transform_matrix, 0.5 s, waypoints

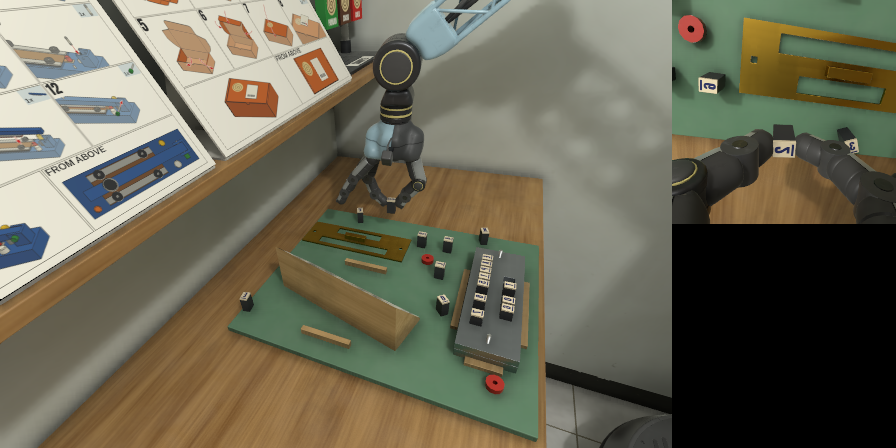R 885 -74 108, 4 -1 -100, 100 8 4, 13, tips 0 -19 176, 30 106 171, 0 17 178, -30 104 172. Camera 696 589 511, 37 -74 -56, -91 -40 -8
matrix: -0.077 0.996 0.041 0.885 0.997 0.077 -0.013 -0.074 -0.016 0.040 -0.999 0.108; gripper: 0.013; thumb: 0.000 -0.019 0.176; index: 0.030 0.106 0.171; middle: 0.000 0.017 0.178; ring: -0.030 0.104 0.172

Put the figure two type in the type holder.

matrix: -0.910 0.414 0.002 0.813 0.414 0.910 -0.007 0.001 -0.005 -0.005 -1.000 0.114; gripper: 0.000; thumb: 0.000 -0.012 0.173; index: 0.030 0.099 0.175; middle: 0.000 0.005 0.173; ring: -0.030 0.097 0.175
